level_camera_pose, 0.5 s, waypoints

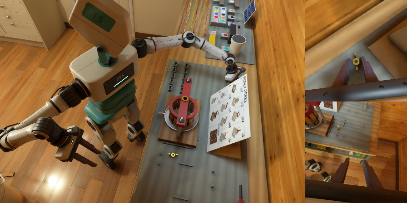R -243 855 322, 49 87 -8, -16 0 -99, 44. L 589 1146 912, 37 87 -33, -67 0 -75, 34. Base. Camera 1178, 0 81 59, 100 0 0
R439714331549587492484500401044 L647787478537587467433500425034 B500500500

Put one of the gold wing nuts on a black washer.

R439714331549587492484500401045 L647787478537587467433500425000
